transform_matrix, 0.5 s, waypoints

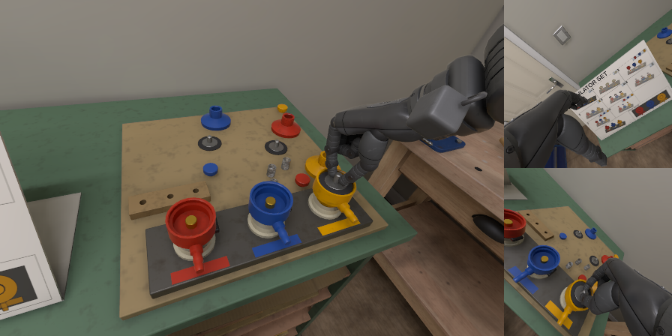R 387 -271 109, 0 0 -100, 98 21 0, 1, tips 15 35 124, 16 56 126, 7 45 63, -10 42 56, -22 42 51. L 328 401 333, 0 0 -100, -100 0 0, 96, tips 15 12 123, 21 -106 124, 4 -106 125, -13 -107 122, -28 -104 102. Base. Head -22 30. Camera 202 -33 346, 66 -32 -68, -36 -93 9
right matrix: -0.206 0.979 0.001 0.387 0.979 0.206 0.001 -0.271 0.001 0.001 -1.000 0.109; gripper: 0.001; thumb: 0.015 0.035 0.124; index: 0.016 0.056 0.126; middle: 0.007 0.045 0.063; ring: -0.010 0.042 0.056; little: -0.022 0.042 0.051
left matrix: 0.000 -1.000 -0.001 0.328 -1.000 0.000 -0.001 0.401 0.001 0.001 -1.000 0.333; gripper: 0.096; thumb: 0.015 0.012 0.123; index: 0.021 -0.106 0.124; middle: 0.004 -0.106 0.125; ring: -0.013 -0.107 0.122; little: -0.028 -0.104 0.102
base: 0.000 0.000 0.000
head: -0.380 0.516

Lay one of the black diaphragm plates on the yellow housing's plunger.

right matrix: -0.171 0.985 0.000 0.387 0.985 0.171 0.002 -0.272 0.002 0.000 -1.000 0.109; gripper: 0.004; thumb: 0.015 0.032 0.124; index: 0.015 0.059 0.126; middle: 0.007 0.044 0.063; ring: -0.010 0.041 0.056
left matrix: 0.000 -1.000 -0.001 0.328 -1.000 0.000 -0.001 0.400 0.001 0.001 -1.000 0.333
head: -0.377 0.516
